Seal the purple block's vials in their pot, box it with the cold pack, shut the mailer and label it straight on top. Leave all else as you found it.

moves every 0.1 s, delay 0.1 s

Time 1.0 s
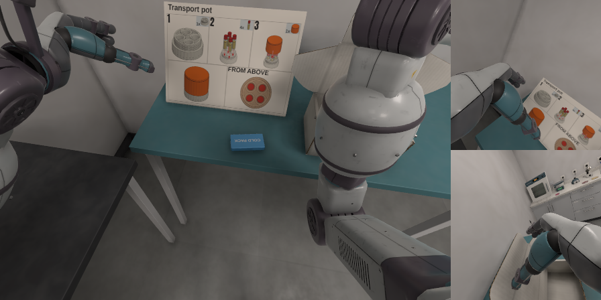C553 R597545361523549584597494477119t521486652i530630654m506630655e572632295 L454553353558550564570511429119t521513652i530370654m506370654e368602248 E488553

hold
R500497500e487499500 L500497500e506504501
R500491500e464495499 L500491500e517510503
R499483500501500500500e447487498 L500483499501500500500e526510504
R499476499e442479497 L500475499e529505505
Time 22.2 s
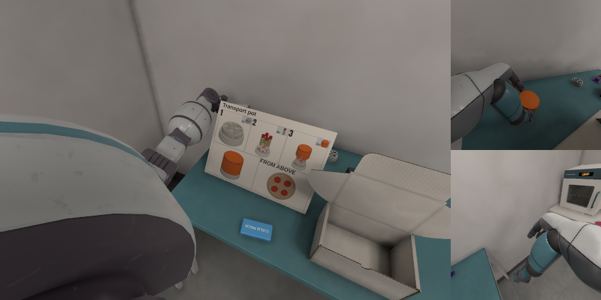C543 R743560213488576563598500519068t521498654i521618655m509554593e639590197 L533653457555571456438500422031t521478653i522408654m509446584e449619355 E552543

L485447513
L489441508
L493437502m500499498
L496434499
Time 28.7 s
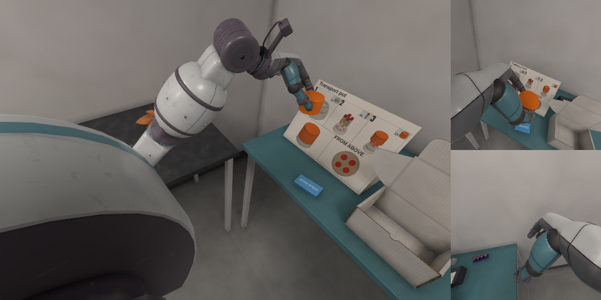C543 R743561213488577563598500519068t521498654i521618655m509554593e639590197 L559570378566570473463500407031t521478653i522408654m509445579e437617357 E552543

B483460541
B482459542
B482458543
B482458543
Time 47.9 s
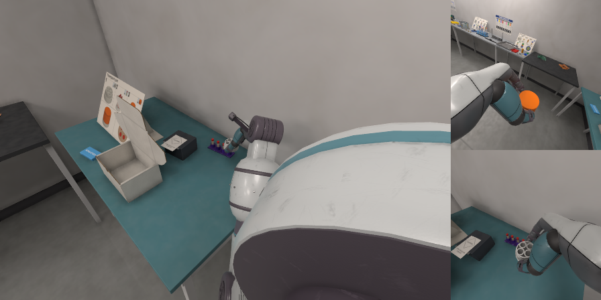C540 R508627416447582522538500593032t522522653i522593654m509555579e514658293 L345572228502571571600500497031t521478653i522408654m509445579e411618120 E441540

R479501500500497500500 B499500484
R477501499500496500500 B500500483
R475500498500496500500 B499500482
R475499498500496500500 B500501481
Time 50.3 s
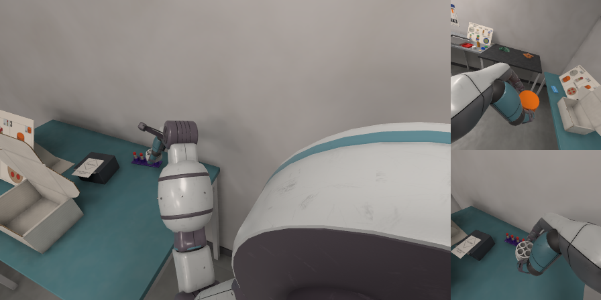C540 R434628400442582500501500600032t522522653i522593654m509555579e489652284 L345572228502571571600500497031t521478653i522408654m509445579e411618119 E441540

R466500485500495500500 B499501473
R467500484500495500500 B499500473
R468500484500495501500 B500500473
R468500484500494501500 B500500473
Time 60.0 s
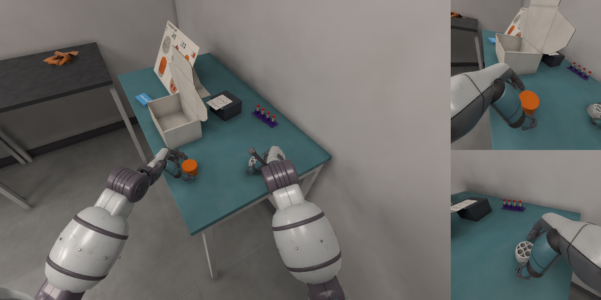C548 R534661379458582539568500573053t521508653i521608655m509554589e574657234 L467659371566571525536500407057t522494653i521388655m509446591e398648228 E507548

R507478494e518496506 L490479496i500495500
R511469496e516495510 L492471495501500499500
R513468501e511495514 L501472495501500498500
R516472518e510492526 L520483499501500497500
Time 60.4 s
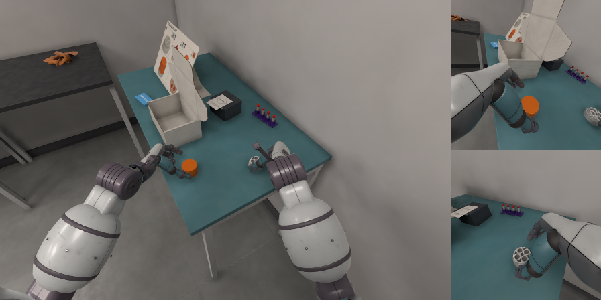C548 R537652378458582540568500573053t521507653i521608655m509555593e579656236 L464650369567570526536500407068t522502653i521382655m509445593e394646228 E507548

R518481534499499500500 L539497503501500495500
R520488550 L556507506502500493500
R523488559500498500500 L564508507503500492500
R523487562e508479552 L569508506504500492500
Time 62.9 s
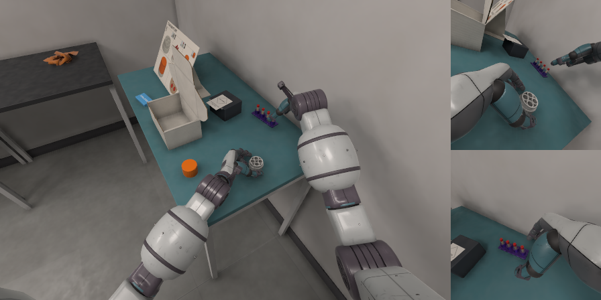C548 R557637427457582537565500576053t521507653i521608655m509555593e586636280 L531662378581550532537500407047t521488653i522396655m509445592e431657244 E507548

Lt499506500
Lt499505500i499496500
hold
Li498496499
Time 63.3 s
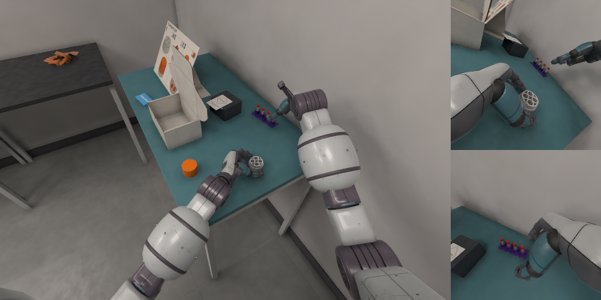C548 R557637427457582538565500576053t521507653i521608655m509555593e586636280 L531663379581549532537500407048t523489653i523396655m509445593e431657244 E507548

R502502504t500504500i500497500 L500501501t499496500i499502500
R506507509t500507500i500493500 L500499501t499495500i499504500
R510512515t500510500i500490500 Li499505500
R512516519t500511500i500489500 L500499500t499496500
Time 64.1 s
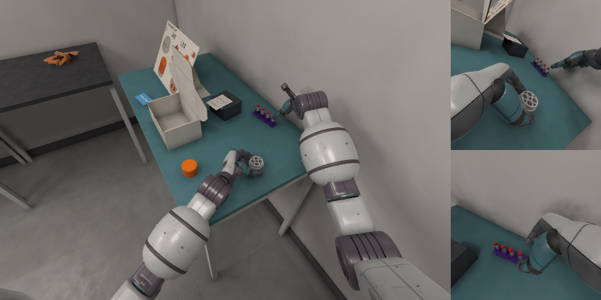C548 R563644436456582537565500576027t522525653i522589655m509555593e586633285 L531663379581550532537500407039t521483653i521403655m509445593e432657244 E507548

Rt500503500 Lt500496500i500505500
Ri500496499 Lt500496500i500505500
Rt501512498i502489498m500500497 Lt501494499i501507499m500500499
Rt500502500i500501500m500499500 Lt502481497i503519497m500500496
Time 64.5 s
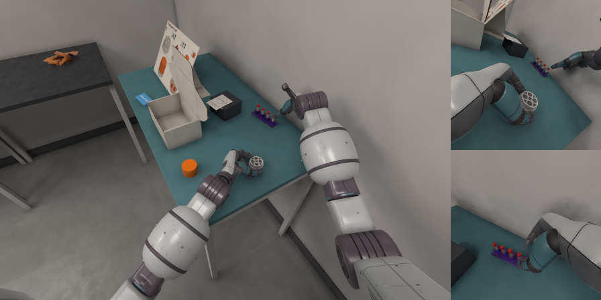C548 R563644437457582538565500576021t522529653i523585654m509555593e586633285 L531663379581550532537500407035t521481654i521406655m509445593e432657244 E507548

Rt500505499i500497500m500500499 Lt503469493i505530492
Rt499496501i499505501m500500502 Lt503467492i505533491m500500496
L500494500t503465491i505535490m500500496
L500483500m500500496
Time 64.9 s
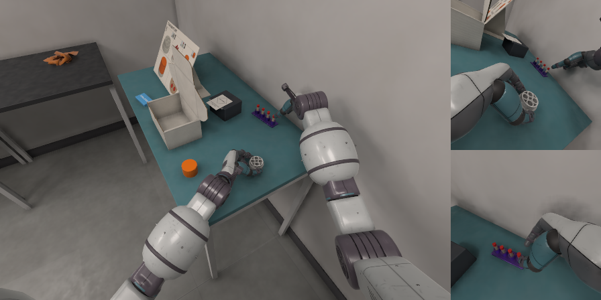C548 R563644437457582538565500576016t522532653i523584654m509554592e586633285 L531663379581550532537500407032t522479653i522408655m509445588e431657244 E507548

L498471501500503500500m500500496
Ri500501500 L496462503500510500500m500500496e463486535
L492461505500517500500e445477550
L489464506500523500500m500500496e436467558
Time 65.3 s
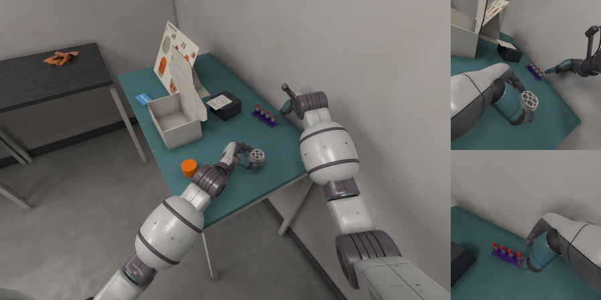C548 R563644437457582538566500576019t521530653i523586655m509554593e586633285 L530648379584550523526500403031t522478653i522408654m509445582e420653255 E507548

L488472505499526500500e430455562
L488478506500527500500e431444564
L487487506500525500500m500499498e439440559
L486501505499523499500e455448546
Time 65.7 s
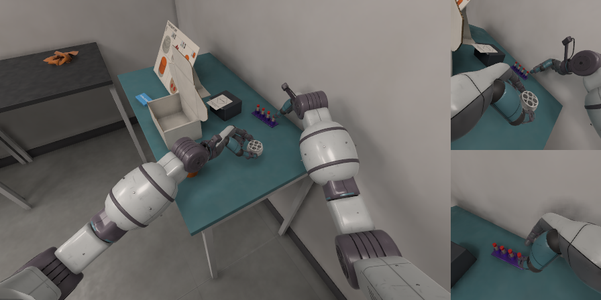C548 R563644437457582538566500576020t521530654i523586655m509554593e586633285 L527640380586551497496501400032t522478653i522408654m509445580e401640273 E507548

L486510506499521499500e477467531
L487512506499519499500e493483520
L490511504499516499500
L494507502500510500500
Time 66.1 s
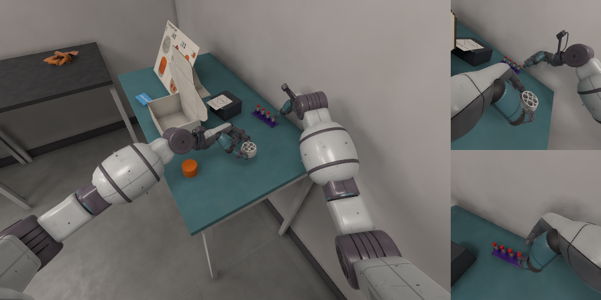C548 R563644436457582537566500576020t521530654i523586655m509554593e586633285 L521644380582550471467500406032t522478653i522408654m509444578e390625288 E507548

L498503501500504500500
L500501500500501500500
hold
hold
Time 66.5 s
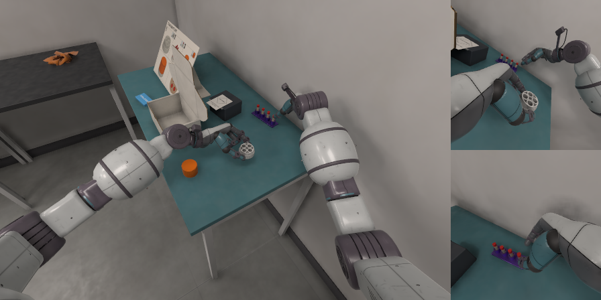C548 R563644437457582538565500576020t521530654i523586655m509554593e586633285 L521645381580550468463500407032t522478653i522408654m509444578e390624289 E507548

hold
R497506503500505500500t500504500i500498500e500498501
R494512505500510500500t500505500i500496500e499497503
R492517508500512500500e498496505
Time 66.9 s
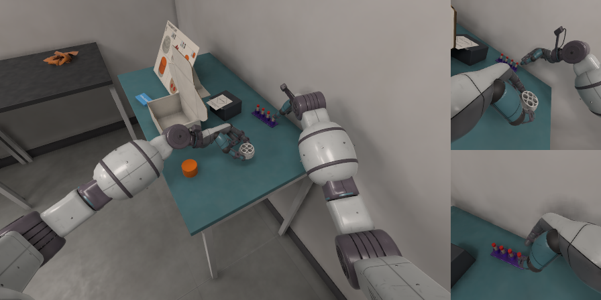C548 R563646437458582539569500573017t521532654i523585655m509554593e586633285 L521645381580550468463500407032t522478653i522408654m509444578e390625289 E507548

R492518509500511500500t500504499m500500499e498496507 L499500500
R493516508500507500500t501511497i501491498m500500497e500495507
R495512506t500501500i500499500m499500500e503495506
R498506503t500504499i500496499m500500499e503496503
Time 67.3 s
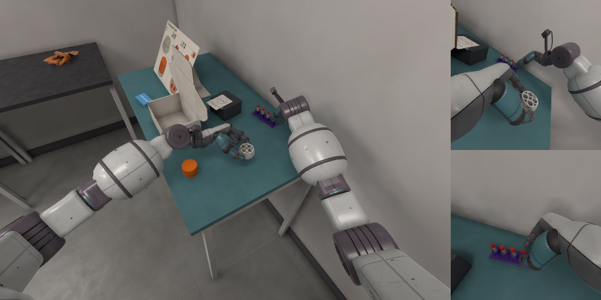C548 R560653441463582544577500563005t522541652i524578654m508554591e586630288 L521645381580550468463500407032t522478653i522408654m509444578e391624288 E507548

Rt499494501i499504501m500500502e501498501
hold
Rm500500501
L500501500
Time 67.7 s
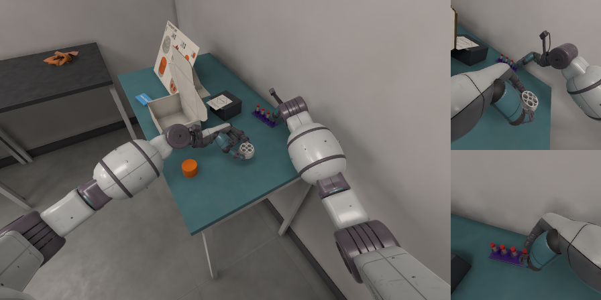C548 R560654442463582544577500564012t521536653i523581655m509554593e586630289 L520645381580550468463500407032t522478653i522408654m509444578e390625289 E507548

hold
Rt500501500i500499500
R500500500t500504500i500496500
hold
Rt500504500i500495500
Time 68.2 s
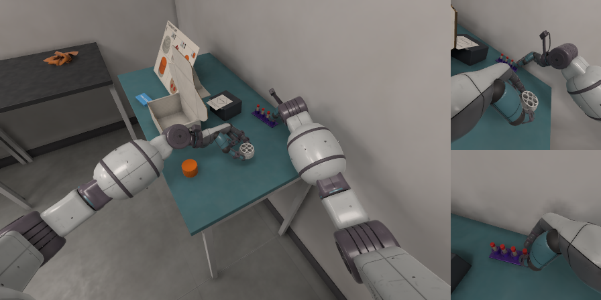C548 R560654442463582544577500564009t521537653i523579655m509554593e586630289 L520645381580550468463500407032t522478653i522408654m509444578e390625289 E507548

Rt500503500i500495500
Rt500503500
Rt500503500i500495500
Rt500503500i500495500
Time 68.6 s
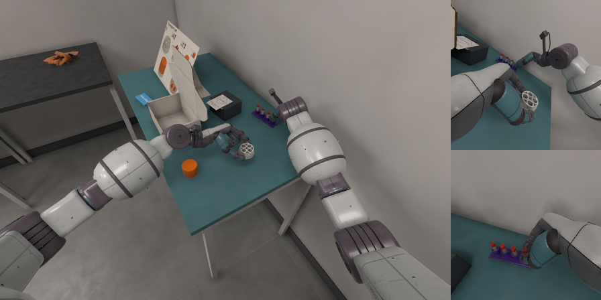C548 R560654442463582544577500564002t521541653i524574655m509554593e586630289 L521645381580550468463500407032t522478653i522408654m509444578e391625289 E507548

Rt500503500i501495500
Rt500502500i500497499
Rt501506498i501494497m500500497
Rt501510496i501491496m500499496
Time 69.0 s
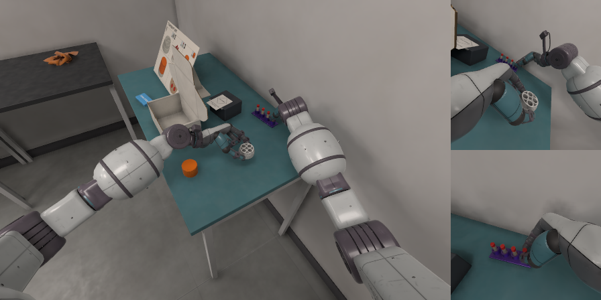C548 R560654442463582544577500564000t521542653i524571655m509554592e586630289 L521645381580550468463500407032t522478653i522408654m509444578e391625289 E507548

R500499500t501510497m500500496
R500489501t501510497m500500496
R500479500m500500496
R498470497500499500500m500500496
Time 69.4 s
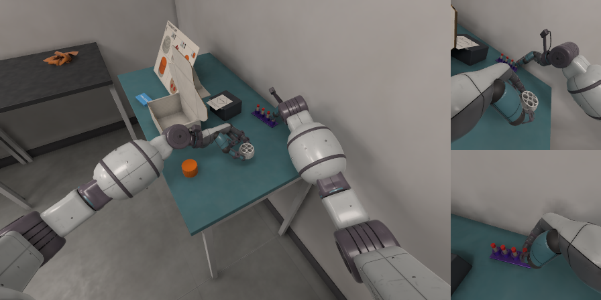C548 R560651442463582544577500564000t521543653i524571654m509554587e586630289 L521645381580550468463500407032t522478653i522408654m509444578e390625289 E507548

R495470490500497500500m500500496
R489471480500494500500e514502493
R483473470500491500500m500500496e519505486
R478471461500487500500
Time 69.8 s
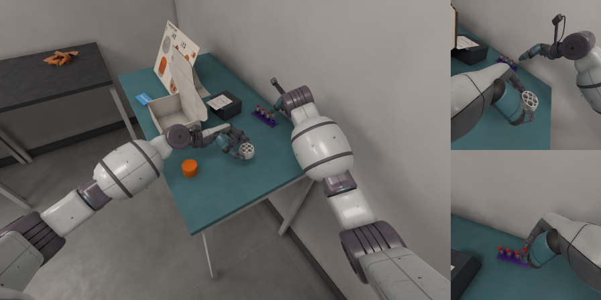C548 R556639436461582542574500568000t521543653i524571654m509554583e589629288 L521645381580550468463500407032t522478653i522408654m509444578e391624288 E507548

R474468455500485500500
R472470451499484500500m500501498
R470475449499484501500e520504480
R469483447499483501500e520505479
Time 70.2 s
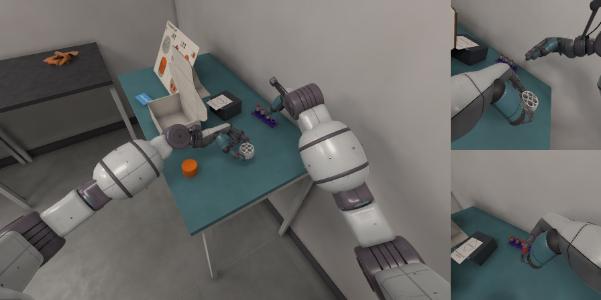C548 R546627417455582535559499580000t521543653i524571654m509555580e596632280 L520645381580550468463500407032t522478653i522408654m509444578e390624289 E507548

R469489446499483501500e518506477
R469497446498484501500e515508476
R470499448499485501500e513507476
R474502456499487501500e510506479
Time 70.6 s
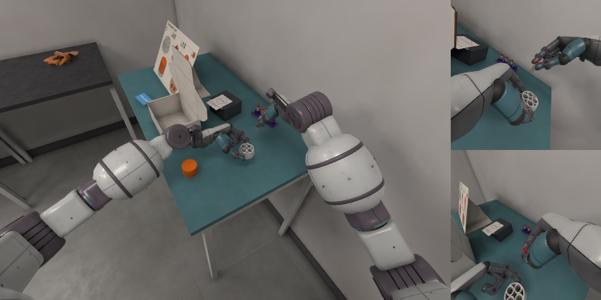C548 R533623395448582524541499591000t521543653i524571654m509555579e603635271 L520645381580550468463500407032t522478653i522408654m509444578e390625289 E507548

R480504466499489501500e508504484
R487507480499493501500
R494512490
R498510497
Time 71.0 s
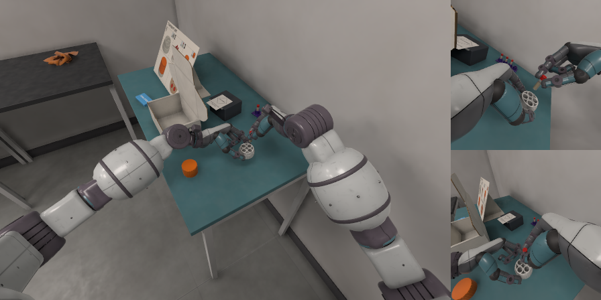C548 R526625382445582517530499596000t521543653i524571654m509555579e607637264 L520645381580550468463500407032t522478653i522408654m509444578e390624289 E507548

hold
hold
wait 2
R501506501
R501511502
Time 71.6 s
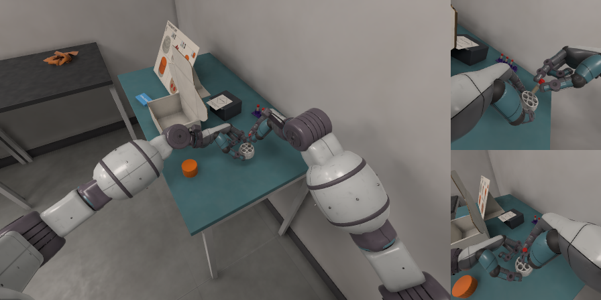C548 R526627382445582517529500596000t521543653i524571654m509555579e607638262 L520645381580550468463500407032t522478653i522408654m509444578e390624289 E507548

R501515501 Lt502465491
R500513501
R500513500
R500512500
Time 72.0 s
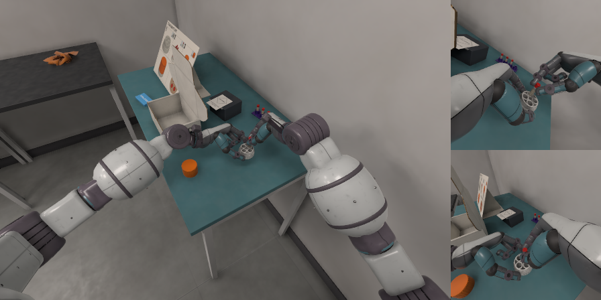C548 R526632382445582517529500596000t521543653i524571654m509555579e606639260 L520645381580550468463500407032t521478653i522408654m509444578e390624289 E507548

R500509499
hold
hold
hold
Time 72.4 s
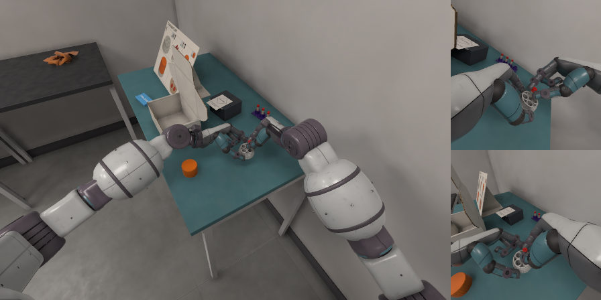C548 R526635382445582517529500596000t521543653i524571654m509555579e606640259 L520645381580550468463500407032t521478653i522408654m509444578e390625289 E507548

R500499501t501505499i501496499
R500498501t499500500i500499500
R500496500t500499500i500501500
R500495500
R500494500t501499500i500501500
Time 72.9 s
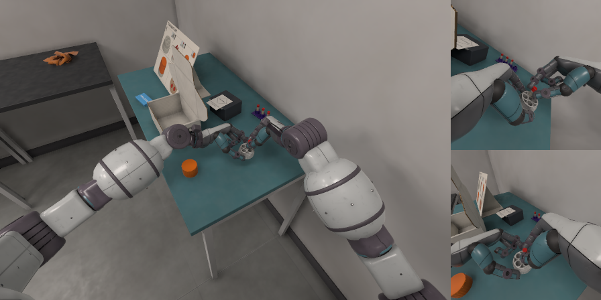C548 R526635383445582517529500596002t521541653i524572655m509555579e606640259 L520645381580550468463500407032t521478653i522408654m509444578e390624289 E507548

R500491500i500501500
R502485500t500495500i499506500m500500501
R504480502t500491500i499510500m500501504
R508486510500503500500t500490500i498512500m500499505
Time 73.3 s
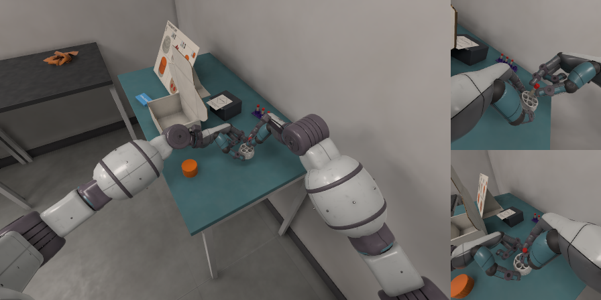C548 R526631383445582517529500596005t521540653i524574655m509555579e606639261 L520645381580550468463500407032t521478653i522408654m509444578e390625289 E507548

R512496520500506500500m500499510e498495512
R517506532500509500500
R521511541500511500500m500501505
R524515548500514500500m500500503
